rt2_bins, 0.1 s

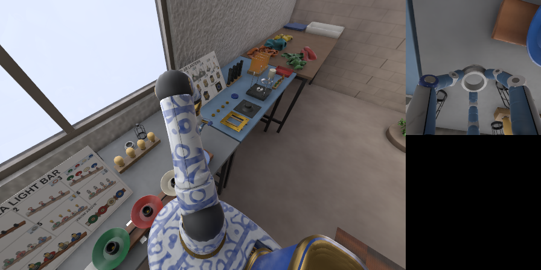R 405 -370 908, 1 -2 -100, 32 95 -2, 45, tips 0 -28 145, 27 17 147, -27 15 146. Base. Camera -12 90 1601, 40 -51 -76, -78 -62 0

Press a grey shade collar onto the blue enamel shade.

0 114 143 136 128 128 122 201 128 128 128 128 128 128 128 128 128 128 128 128
